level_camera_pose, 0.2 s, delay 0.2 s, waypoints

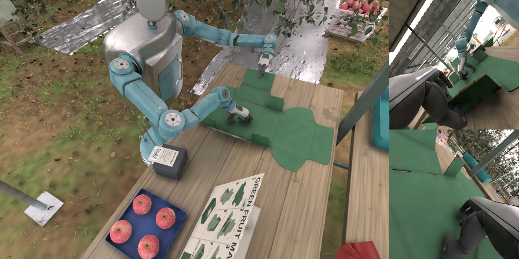R 178 810 680, 0 100 -5, 99 0 -12, 30, tips 16 16 107, 16 78 107, 6 44 74. L 312 723 920, -15 87 -48, 27 50 82, 31, tips 16 -15 107, 16 -78 108, 6 -44 74. Base. Camera 810, -5 78 63, 100 6 0
R545703420500600495599500488030t500500500i500500500m500500500 L578681480485587452527550582031t500500500i500500500m500500500 B500500500

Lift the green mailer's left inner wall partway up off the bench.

R544706420499600495599500486034t506497500i499504502m500500499 L572667467488593464529538588030i500499501
